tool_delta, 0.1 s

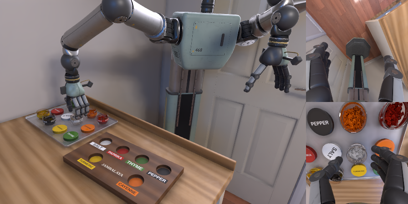R -337 434 866, 0 100 0, 79 0 -62, 67, tips 0 -44 145, 23 41 146, 0 41 146, -23 41 146. L 422 227 717, 0 100 0, -97 0 -23, 126, tips 0 76 145, 23 -74 147, 0 -74 147, -23 -74 147. Base. Camera 502, 2 39 92, 100 -5 0

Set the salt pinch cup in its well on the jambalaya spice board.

R500500521500500500501t500500500i500500500m500500500r500500500 L500500500 B500500500
